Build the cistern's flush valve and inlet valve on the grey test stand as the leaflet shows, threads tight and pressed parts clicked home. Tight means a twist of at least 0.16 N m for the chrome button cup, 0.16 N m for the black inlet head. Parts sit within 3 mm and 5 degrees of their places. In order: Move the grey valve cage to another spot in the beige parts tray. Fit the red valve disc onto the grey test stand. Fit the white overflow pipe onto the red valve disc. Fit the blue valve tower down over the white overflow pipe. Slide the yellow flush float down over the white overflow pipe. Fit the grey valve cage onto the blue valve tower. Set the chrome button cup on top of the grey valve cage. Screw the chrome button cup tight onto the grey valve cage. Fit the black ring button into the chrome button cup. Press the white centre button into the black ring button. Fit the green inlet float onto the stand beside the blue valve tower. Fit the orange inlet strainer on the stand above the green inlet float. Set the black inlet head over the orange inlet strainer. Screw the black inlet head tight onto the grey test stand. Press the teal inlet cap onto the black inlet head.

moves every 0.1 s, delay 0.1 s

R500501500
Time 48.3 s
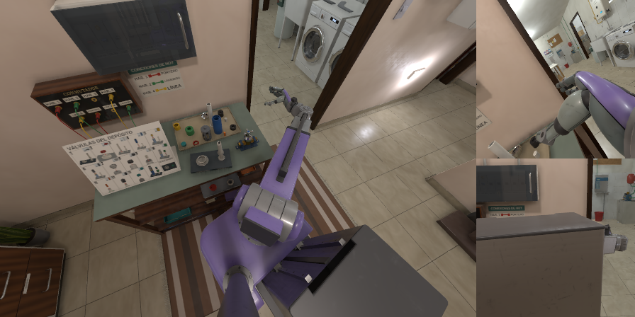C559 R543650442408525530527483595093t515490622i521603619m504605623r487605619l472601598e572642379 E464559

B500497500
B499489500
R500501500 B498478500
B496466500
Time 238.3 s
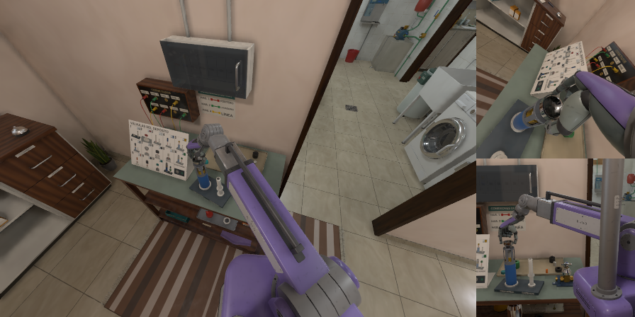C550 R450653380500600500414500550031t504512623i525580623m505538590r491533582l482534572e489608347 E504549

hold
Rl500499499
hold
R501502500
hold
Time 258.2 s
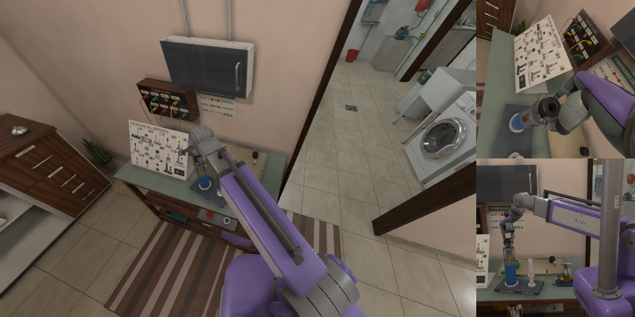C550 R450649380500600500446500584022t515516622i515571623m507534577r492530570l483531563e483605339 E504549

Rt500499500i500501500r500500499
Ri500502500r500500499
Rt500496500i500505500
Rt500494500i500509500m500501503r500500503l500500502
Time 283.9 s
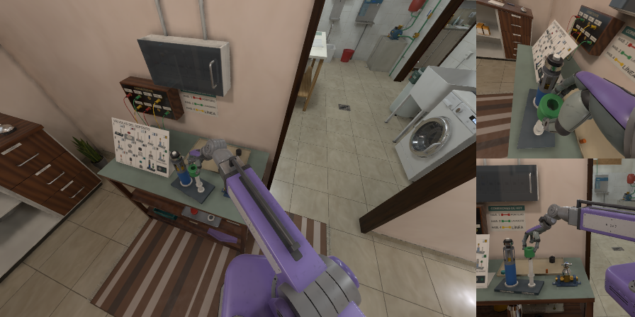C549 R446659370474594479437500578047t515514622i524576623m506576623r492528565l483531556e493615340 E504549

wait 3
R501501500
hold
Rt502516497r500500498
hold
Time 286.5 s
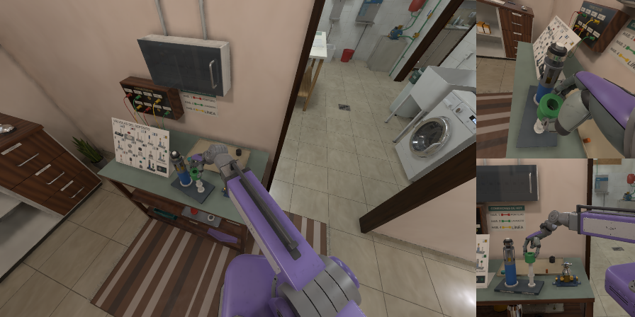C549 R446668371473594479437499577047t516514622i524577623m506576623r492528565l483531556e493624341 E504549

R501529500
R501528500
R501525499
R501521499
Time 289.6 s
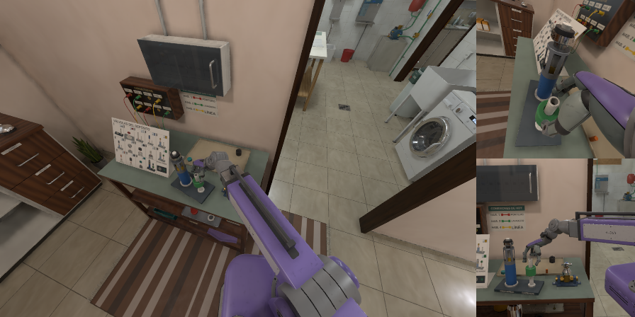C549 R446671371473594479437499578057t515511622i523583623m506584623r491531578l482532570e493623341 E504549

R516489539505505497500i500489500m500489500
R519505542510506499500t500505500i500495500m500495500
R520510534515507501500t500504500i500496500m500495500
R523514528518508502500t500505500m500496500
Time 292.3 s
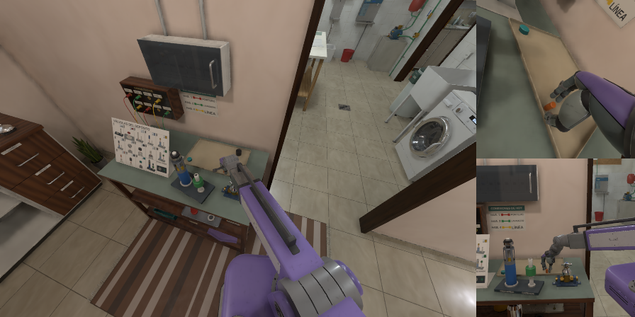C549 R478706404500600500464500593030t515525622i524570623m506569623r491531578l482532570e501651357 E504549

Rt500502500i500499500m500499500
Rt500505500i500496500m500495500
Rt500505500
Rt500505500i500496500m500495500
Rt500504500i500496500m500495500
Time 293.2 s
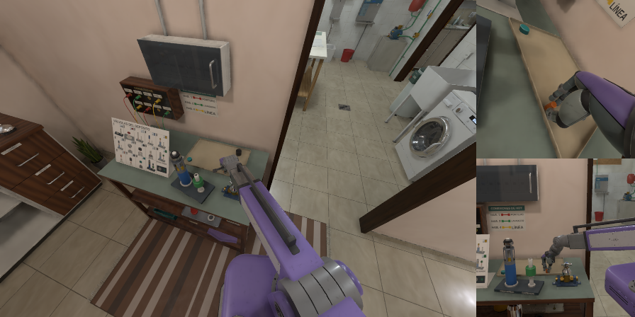C549 R478706404500600500464500593010t515534622i524560622m506559623r491531578l482532570e501651357 E504549

Rt500502500i500499500m500495500
Rt500499500m500500499
Rt500505498i500502500m500498498r500500499
Rt501510496i499500500m500496498r500499496l501499497
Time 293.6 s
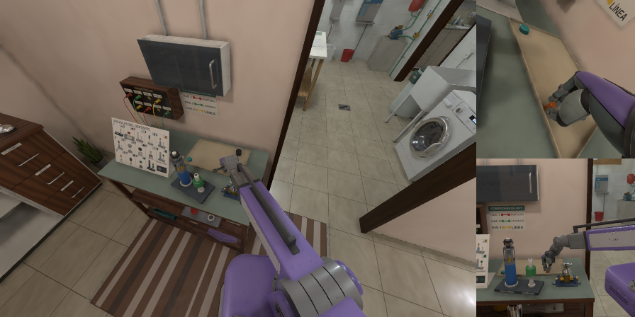C549 R478706404500600500464500593009t515534623i524559622m506557623r491531578l482532570e501651357 E504549

Rt501511496l502499496
Rt500508497i499497499m499495498r500499496
Rt500506498i499495499r500499496l502499496
Rr500499496l501499496
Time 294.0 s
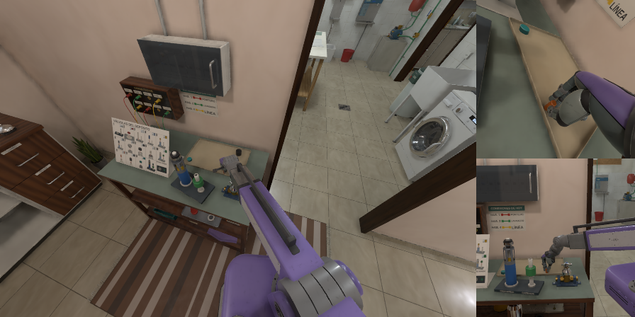C549 R478706404500600500464500593005t516538621i523561622m506556623r492530575l483531566e501651357 E504549

Rt500505499i500496499m500496499r500499496l501499496
Rt499504499i500497499m500498499r500499496l501500497
Rr500499496
R500495499m500498499r500500496l500501499
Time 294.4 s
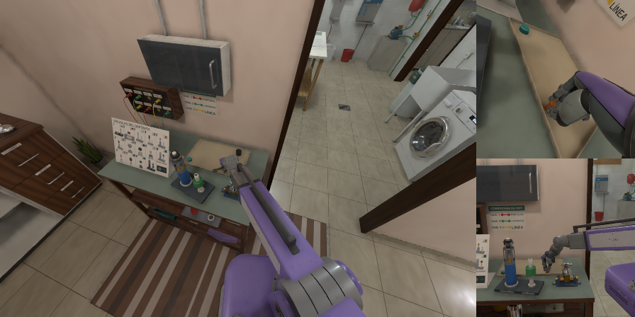C549 R478706404500600500464500593006t515537622i524560622m506555622r492529570l484530561e501651357 E504549

R500484499i499498500
R494473497503498501500
R485466494507495503500
R479464490511492505500
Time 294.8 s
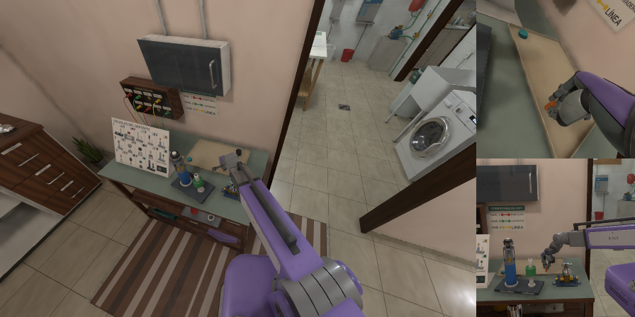C549 R476699404499600503462497593006t515537622i523561622m506556623r492529568l483531560e500644355 E504549

R477467488514490506500t500505498i500497499m500497499r500500497
R477469486515488506500t500506498l501500500
R475470484514486505500t500507497i500496499m500496498r500500497l501500499
R474468481511484503500r500500496l501500498
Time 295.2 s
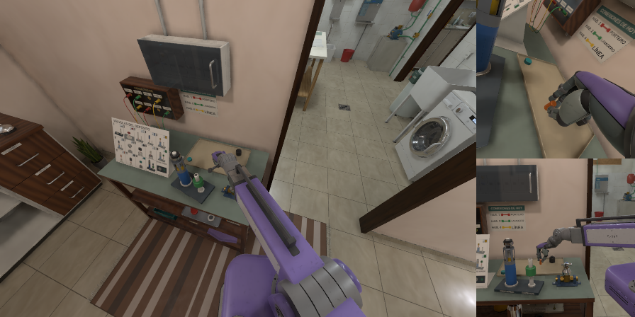C549 R466685399490597521450477584005t515537622i524560622m506556623r492529567l483531559e499638345 E504549

R473466477506482500500t500507498
R474466474500482497500r500500497l500500499
R477469473494483494500
R479472472490485492500
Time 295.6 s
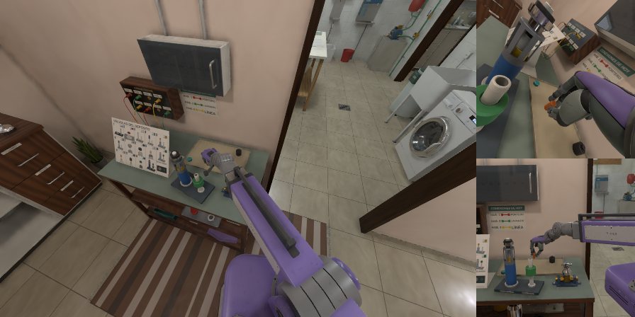C549 R455671390487596523432474568005t515538622i524560622m506555622r492529565l483531557e496627340 E504549

R482474471487487492500
R485477469487489492500
R486480466488491493500
R490489470491494495500
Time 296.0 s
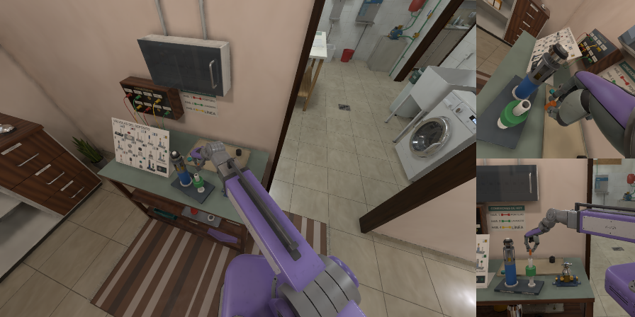C549 R449661377496600507419493558005t515538622i524560622m506555622r492529564l483531557e489614339 E504549

R494502480495496497500
R498509490
Rt500504499i499498500m500498500l501500501
R501502499499500500500r499501500l501500502
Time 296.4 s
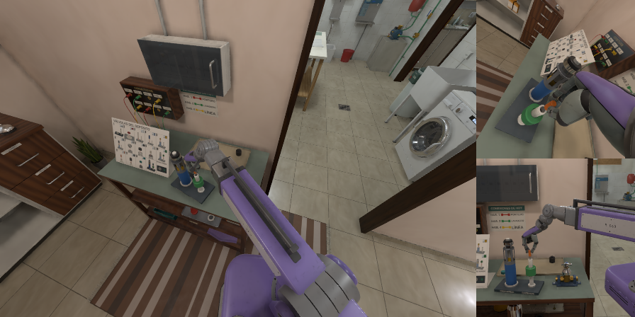C549 R446661370500600501416499554005t515538622i524560622m506555622r492529564l483531557e487614337 E504549

R501501500l501500503
Rr499500501
hold
hold
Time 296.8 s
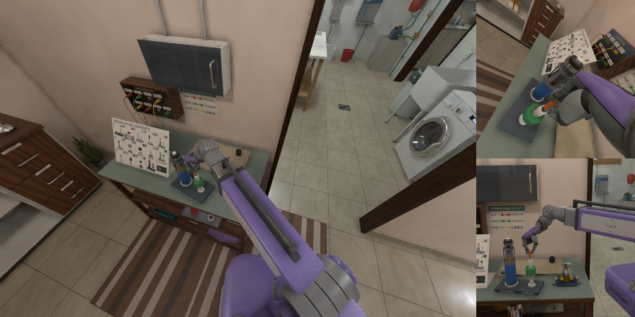C549 R446661370500600500416500554006t515537622i523560622m506556623r492529567l483531559e487614338 E504549

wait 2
R502501500
R503503500499500501500
R503505500
R502506499499500501500
R501506499
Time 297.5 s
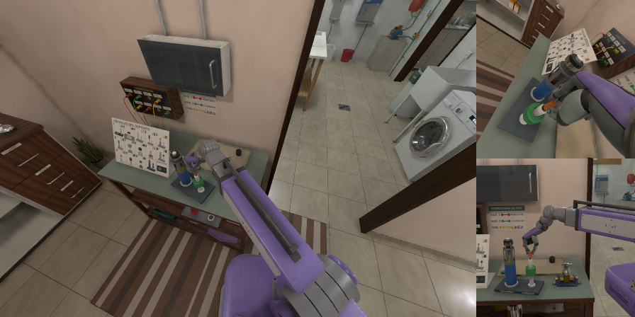C549 R447662370499600499416500554006t515537622i523560622m506556623r492529567l483531559e488615338 E504549

R501506499
R501507500
R501507500
R501507500
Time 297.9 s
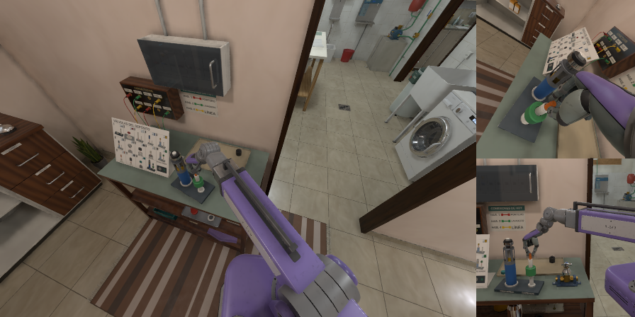C549 R447665370499600498416500554006t515537622i523560622m506556623r492529567l483531559e488617338 E504549

R501506499
R501506499
R501506499
R501507500
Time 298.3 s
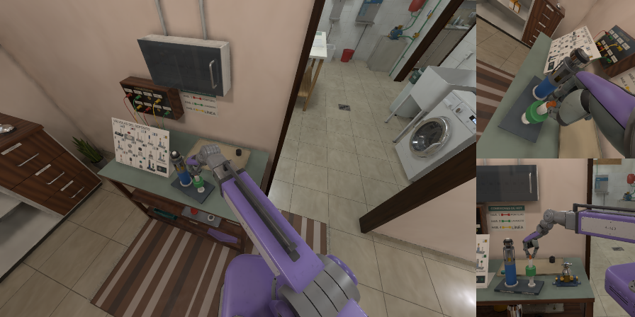C549 R447667370499600499416500554006t515537622i523560622m506556623r492529567l483531559e488619338 E504549

R501506500
R501500499t500506498i500497499m500498499l501500502
Rr500500498l501500501
hold
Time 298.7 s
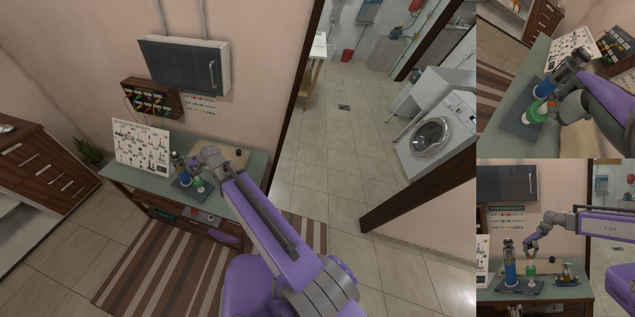C549 R447668370499600499416500554006t515537622i524560622m506555623r492529567l483531559e487619338 E504549

hold
hold
hold
Rt500504499i499498500l501500500
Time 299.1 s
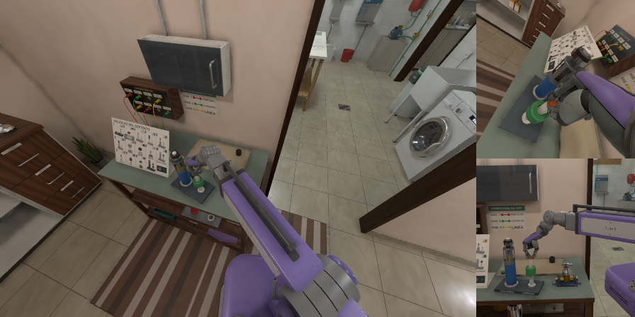C549 R447668370499600499416500554006t515537622i524560622m506556623r492529567l483530559e488619338 E504549

Rt500501500i500499500m500499500r500500499l501500500
Rt500499500i500501500m500501500r500500501l500500501
Ri500501500r500500501l500500501
Rt500499500i500501500m500502500
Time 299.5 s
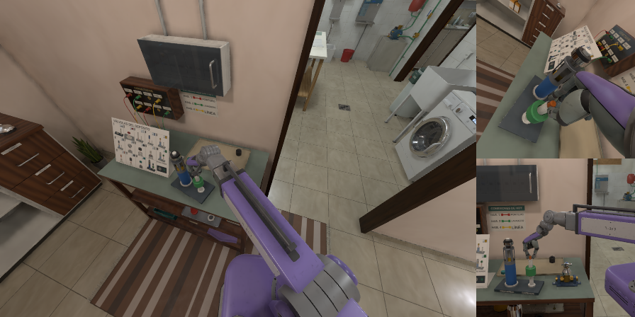C549 R447668370499600499416500554008t515536622i524561623m506557623r492529567l483530559e488619338 E504549

Rt500499500i500502500r500500499
Rt500496500i500504500m500504500
Rt500492500i500509500m500509500r500500503l500500502
Rm500509500r500500505l500501505
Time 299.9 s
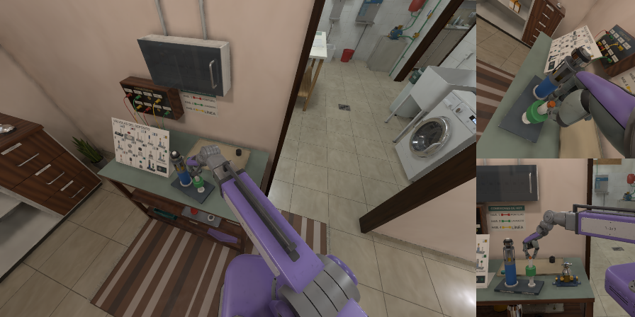C549 R447668370499600499416500554016t515532622i524566623m506561623r492529568l483530560e488619338 E504549

Ri500504500r500500505
Rr499501503l500500505
Ri500499500r499501503l500500505
Ri500498500r499501503
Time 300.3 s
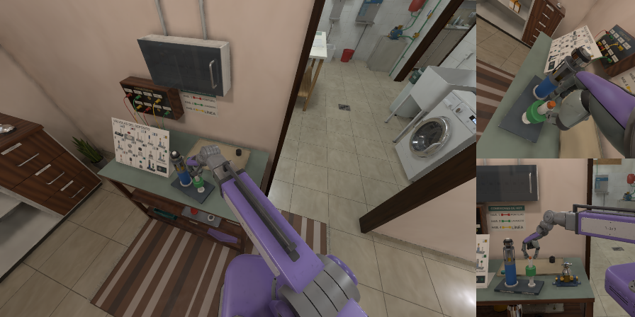C549 R447668370499600499416500554026t514528622i524570623m506567623r492530574l482531566e488619338 E504549

Ri500498500r500501503
Ri500498500r500501502l500501502
Rr500501502l500501502
Rl500501502
Rl500501502
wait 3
R502489502t501499500i500502500m500502500
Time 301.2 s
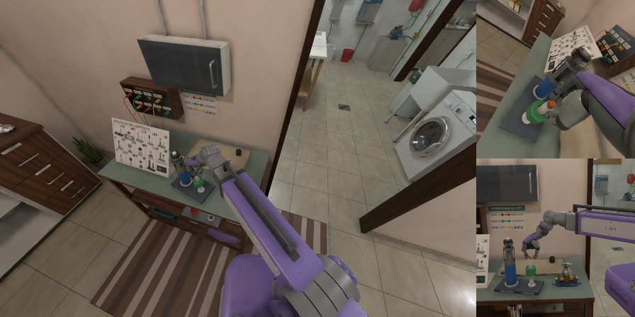C549 R447668370499600499416500554025t514528622i524567623m506567623r491531579l482532570e488619338 E504549

R504480507501501501500t501495500i500505500m500505500
R510484521504503503500t500492500i500508500m500508500
R516497534508504505500t500489500i500510500m500510500
R520506539512506507500t500489500i500510500m500510500
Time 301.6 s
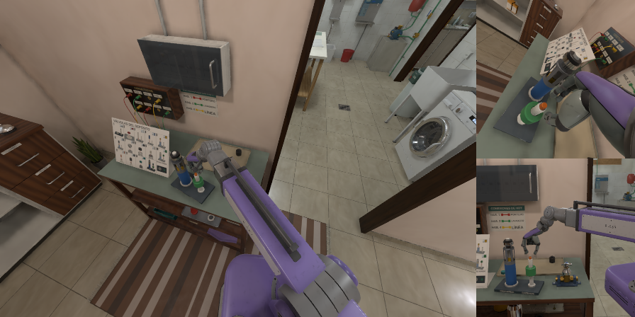C549 R449662376496600502417496556037t515522622i524574623m506574623r491531579l482532570e491616342 E504549

R520509537514507509500i500507500
R522512537514509509500
R523513539513511508500
R526515541509513506500
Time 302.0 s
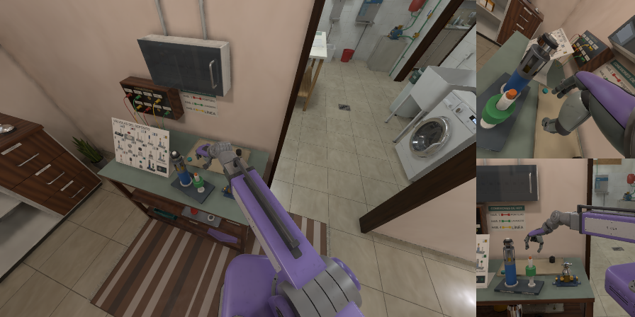C549 R456666392486597520425476562054t515513622i524582623m507582623r491531579l482532570e499625346 E504549

R528516543505514504500
R530517543502515503500
R531517543501516503500
R532518541501516503500
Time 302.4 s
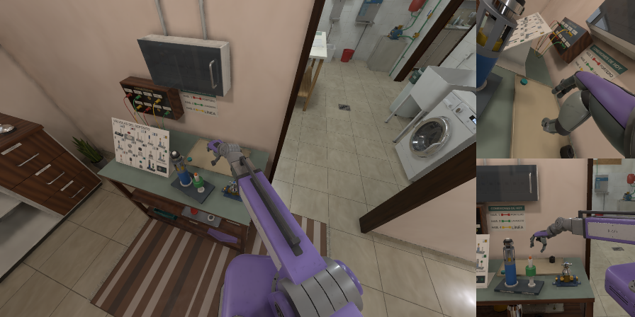C549 R467672410485595528440468574055t515513622i524582623m506582623r491531579l482532570e505633356 E504549

R532519540501516502500
R534519538500515502500
R534519538498514501500
R533517535493512498500
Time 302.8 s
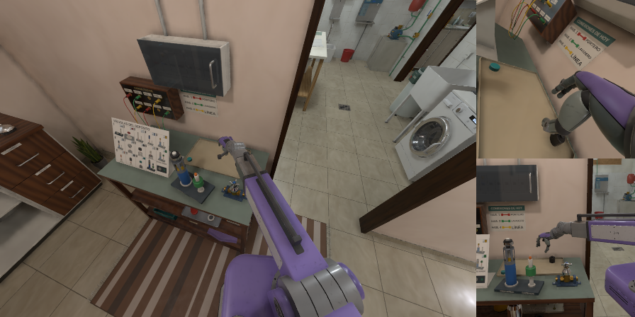C549 R480679427488594531458467585055t515513622i524582623m506582623r491531579l482532570e510639368 E504549

R530517532487510496500
R528516528484508496500
R527516527484507496500
R526517525485505496500
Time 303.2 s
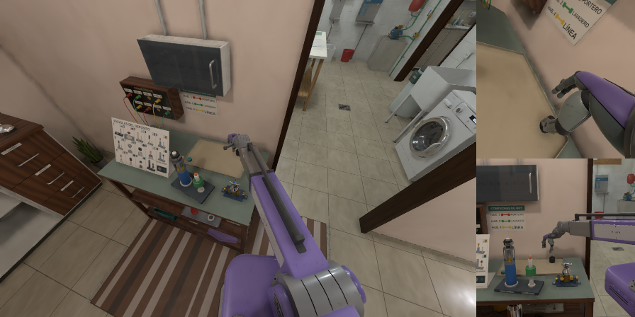C549 R491686440495599514469485594055t515513622i524582623m506582623r491531579l482532570e513639386 E504549

R524519522488504496500
R517520515493503498500
R509519507497502499500
R504512501
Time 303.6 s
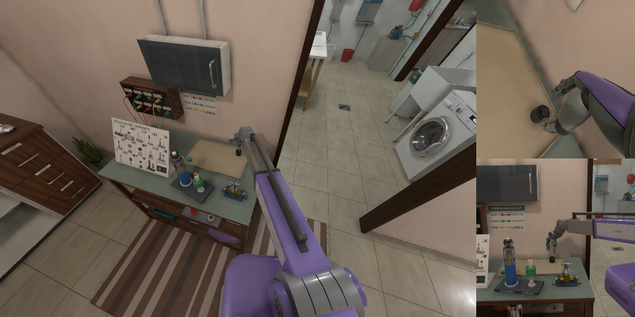C549 R499694447499600500473500596055t515513622i524582623m506582623r491531579l482532570e516643397 E504549

hold
hold
hold
hold
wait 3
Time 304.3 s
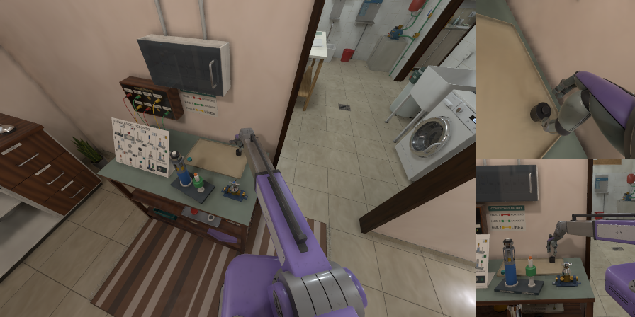C549 R500696448500600500474500596055t515513622i524582623m506582623r491531579l482532570e516643397 E504549

hold
R500511499
R500522498
R500525498
R501520499
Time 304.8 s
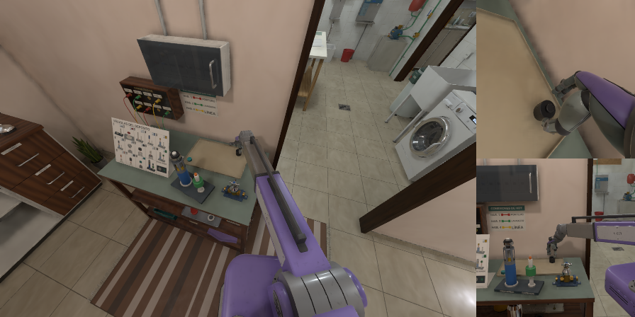C549 R499703447500600500474500596055t515513622i524582623m506582623r491531579l482532570e516649397 E504549

R501512499
hold
hold
Rt500503500m500498500
Rt500506500i500497500m500495500
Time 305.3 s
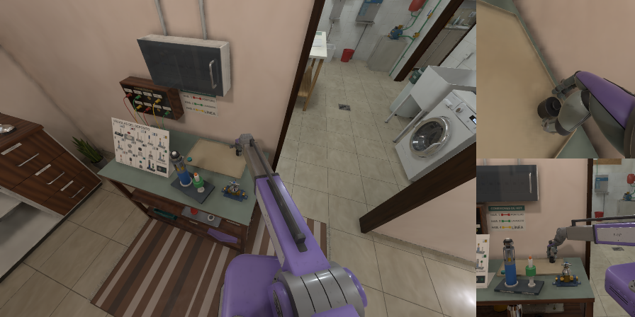C549 R499706447500600500474500596054t515513622i524582623m506582623r491531579l482532570e516652397 E504549

Rm500495500
Rm500494500
Ri500497500m500494500
Ri500497500m500494500
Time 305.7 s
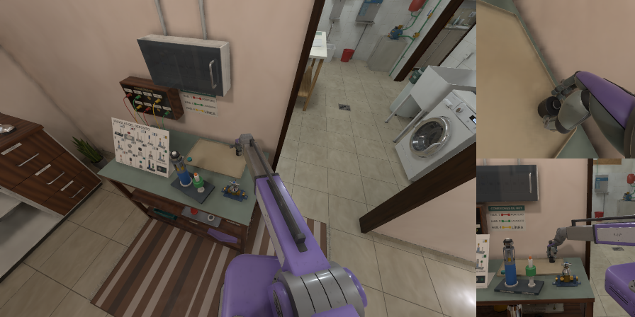C549 R499706447500600500474500596044t515518622i524579623m506574623r491531579l482532570e516652397 E504549

Ri500496500m500494500
Rt500502500i500494500m500494500
Rt500505500i500493500m500494500
Rt500501500i500493500m500499500
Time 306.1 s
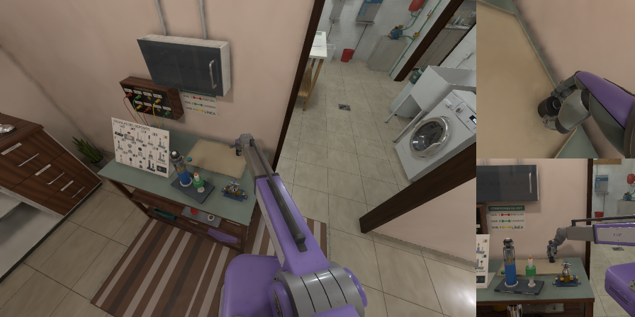C549 R499706447500600500474500596037t515519623i524572623m506569624r491531579l482532570e516652397 E504549

Ri500493500m500500499
Ri500493500
Rt500508498i499497499m500495498r500500499
Rt501514497i499496499m500493498r500499496l501500497
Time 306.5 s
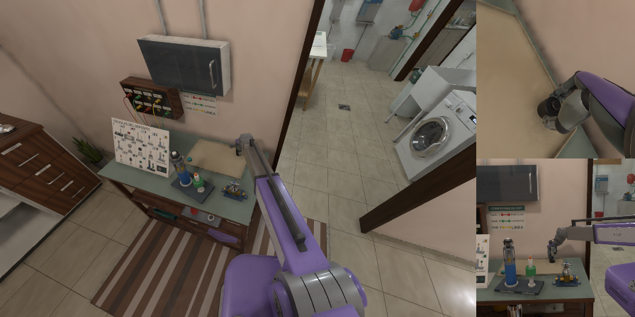C549 R499706447500600500474500596035t515518623i524568624m506568623r491531578l482532570e516652397 E504549

Rt501511498i499498499m500495499l502499496
Rt501511498i499496499r500499496
Rt501512498i499495499m499494499r500499496l501499496
Ri499494499m499493498r500499496l501499496
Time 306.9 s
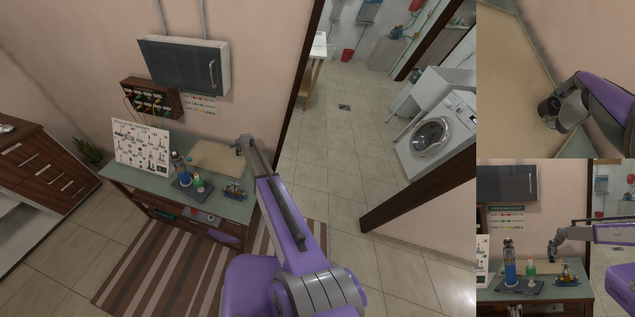C549 R499706447500600500474500596034t515520622i524569623m506568623r492530574l483531565e516652397 E504549

Rt501513497r500499496l501499496
Rm500493498r500499496l501500496
R500495499r500499496l501500497
R499485498501499500500r500499496l501500497
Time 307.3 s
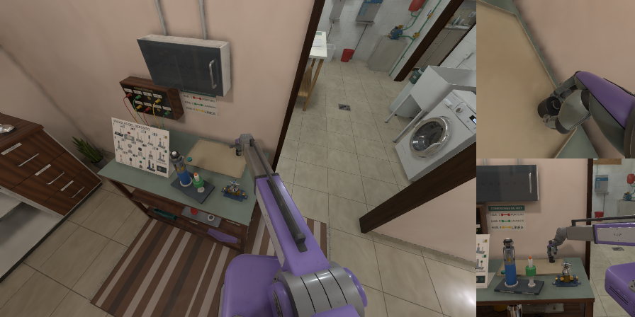C549 R499705447500600500474500596033t515520622i524569623m506568623r492529570l484530560e516651397 E504549

R493477492504497501500t500513497i499493499r500499496l500500498
R484473483508494502500r500500496
R478475477512492503500
R478478476515491503500t501514497m500492497r500500497l500501499
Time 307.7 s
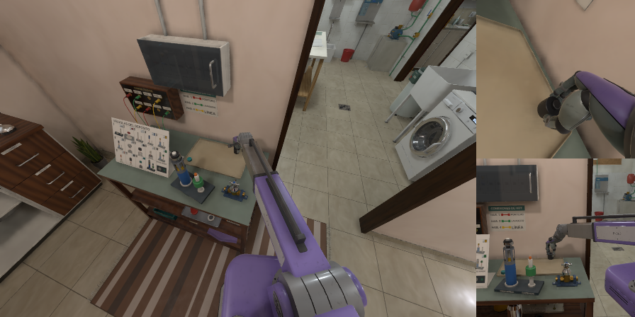C549 R494695442497599510467490594033t515520622i524568623m506568623r492528566l483530558e514645388 E504549

R479482477516489503500t501516496m500491497r500500497
R480484477515488502500i499492498
R479484475513486501500r500501498
R477483474510484500500
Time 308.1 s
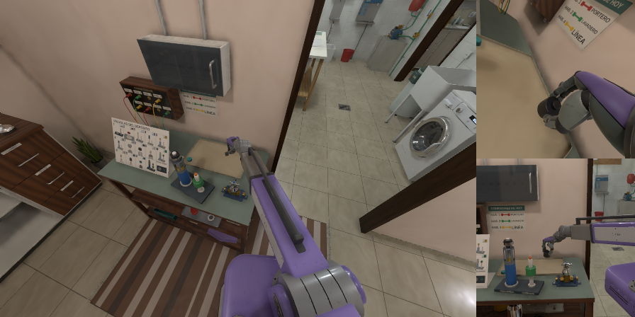C549 R485688433491595529452470583033t515520622i524568623m506567623r492528564l483531556e513645373 E504549

R477482473506482498500
R477482473503481497500
R478482474501481496500
R478482474500480495500
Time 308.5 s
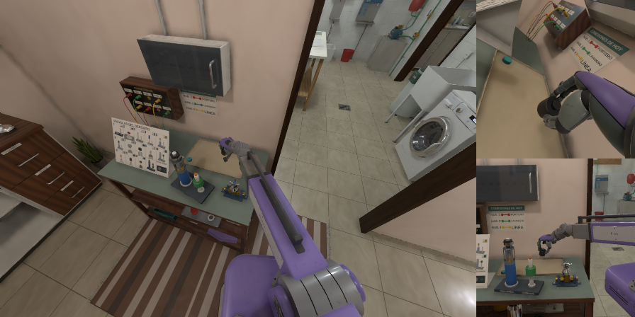C549 R475680422488594533432468566033t515520622i524568623m506567623r492529564l483531556e511639366 E504549

R480484474500480495500
R480484474500480495500
R481484473500480495500
R481483472500480495500
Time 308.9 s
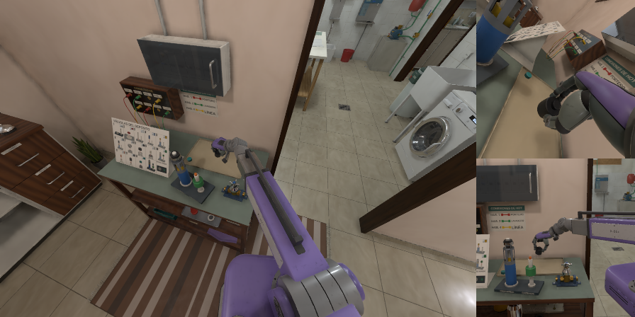C549 R467673412486594531414473544033t515520622i524568623m506567623r492529564l483531556e508632364 E504549

R482484471500480496500
R482484471500481496500
R481483470500481495500
R481483468499481495500
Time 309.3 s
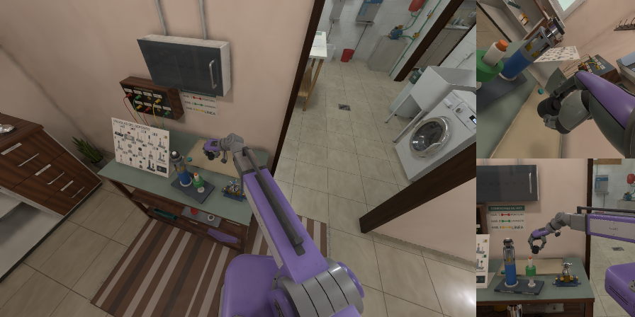C549 R459667400485595528404479519033t515520622i524568623m506567623r492529564l483531556e504624360 E504549

R482483467496481494500
R483484468492483493500
R484485469488485491500
R483485469486487491500
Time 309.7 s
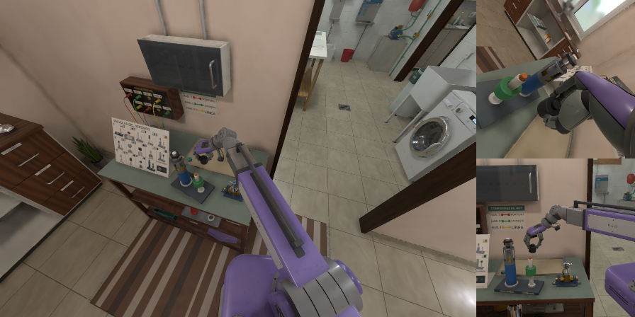C549 R452660386489598517401489497033t515520622i524568623m506567623r492529564l483531556e496615360 E504549

R484486467487489491500
R484488464489491492500
R488494468491493494500
R493504480
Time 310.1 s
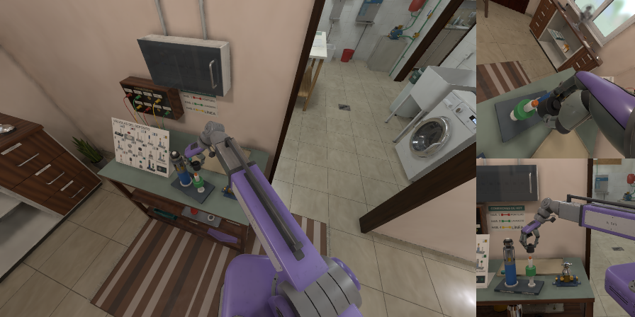C549 R446655372499600502401499484033t515520622i524568623m506567623r492529564l483531556e486609357 E504549

R498509491497498499500
R500507497t501515497i499493499m500490497
hold
hold
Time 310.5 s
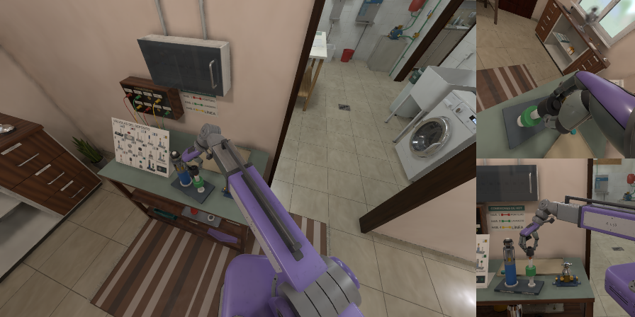C549 R445658370500600500402500482033t515520622i524568623m507567623r492529564l483531556e485611357 E504549

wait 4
R501501499
R501503500501500500500
R501505500
R501506500
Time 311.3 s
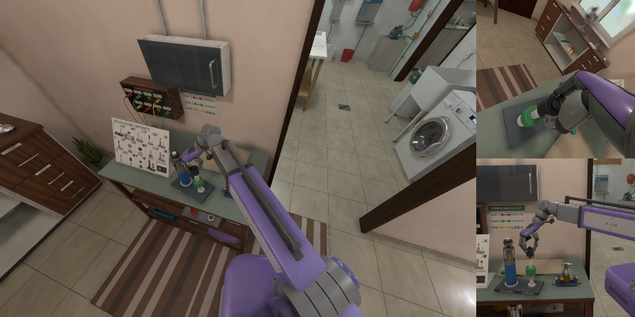C549 R445659370500600500402500483033t515520622i524568623m507567623r492529564l483531556e485612357 E504549

R501506499
R501506499
R501507499
R501507500
